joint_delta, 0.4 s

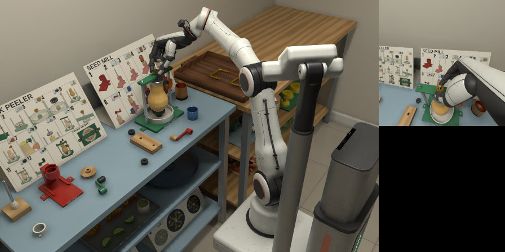R joints 29 20 68 21 83 -43, 703 -119 244, 5 58 -81, 100 -9 0, 9, tips 23 47 177, 22 90 178, 9 64 90, -15 61 81, -31 59 73. Torso joints 334. Base. Camera -325 853 985, 53 -60 -59, -77 -64 -4

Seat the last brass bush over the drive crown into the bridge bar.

R500498511504493496501t500499500i500501500m500500500r500500501l500500501 B500500500
